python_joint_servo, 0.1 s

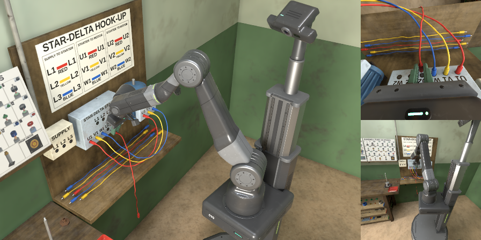R joints 68 38 79 -7 41 18, 213 -596 973, 6 -37 -93, 99 16 0, 12. Torso joints 437. Base. Camera 939 465 1903, -60 -56 -57, -68 73 0
arm.servo_j([1.184, 0.668, 1.387, -0.127, 0.713, 0.310])
arm.gripper.move(0.012)
torso.move(0.437)
base.move(0.000, 0.000, 0.000)

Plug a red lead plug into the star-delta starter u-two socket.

arm.gripper.move(0.000)
